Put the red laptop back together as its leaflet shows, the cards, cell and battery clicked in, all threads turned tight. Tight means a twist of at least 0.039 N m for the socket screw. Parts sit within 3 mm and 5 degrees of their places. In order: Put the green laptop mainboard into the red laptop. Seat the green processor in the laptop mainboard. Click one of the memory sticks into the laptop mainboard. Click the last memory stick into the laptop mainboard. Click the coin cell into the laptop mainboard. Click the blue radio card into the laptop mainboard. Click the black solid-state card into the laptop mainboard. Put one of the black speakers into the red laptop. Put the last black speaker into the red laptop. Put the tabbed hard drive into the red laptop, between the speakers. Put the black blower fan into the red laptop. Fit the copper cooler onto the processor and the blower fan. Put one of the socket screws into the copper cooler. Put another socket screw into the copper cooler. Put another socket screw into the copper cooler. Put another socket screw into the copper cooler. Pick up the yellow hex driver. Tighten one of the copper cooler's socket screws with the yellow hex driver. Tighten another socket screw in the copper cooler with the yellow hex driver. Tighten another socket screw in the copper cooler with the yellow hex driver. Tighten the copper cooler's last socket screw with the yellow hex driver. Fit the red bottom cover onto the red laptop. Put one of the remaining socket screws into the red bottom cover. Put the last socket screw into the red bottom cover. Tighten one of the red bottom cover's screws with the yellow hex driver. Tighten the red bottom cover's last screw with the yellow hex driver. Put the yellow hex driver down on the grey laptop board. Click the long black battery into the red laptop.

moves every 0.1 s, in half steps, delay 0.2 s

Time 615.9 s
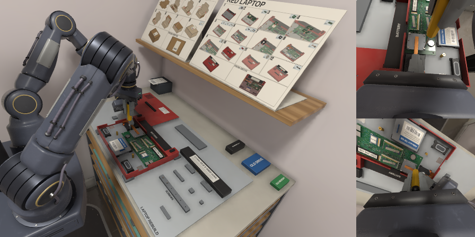C533 R456624435500600500404500529016e462539361 L456646446541570442419500442000e384544464

R500502498500500500500
hold
hold
R498502498500548500500
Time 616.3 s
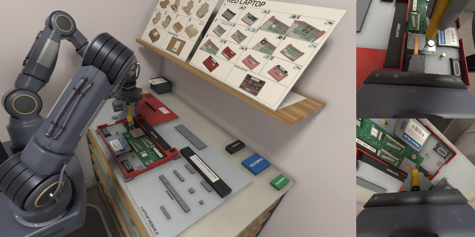C533 R456625435500600500404500526016e462539361 L456646446541570442419500442000e384544464

R498502498500596500500
R498502498500622500500
R498502498500622500500
R498502500500622500500
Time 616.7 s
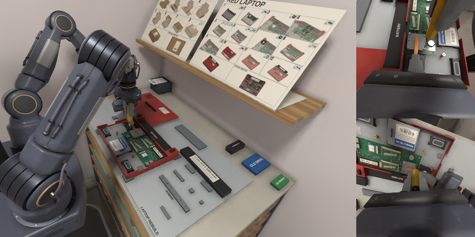C533 R455625435500600500430500572016e459537362 L456646446542570442419500442000e384544464

R500502500500624500500
R500502500500626500500
R500502500500624500500
R500502500500622500500e461490511
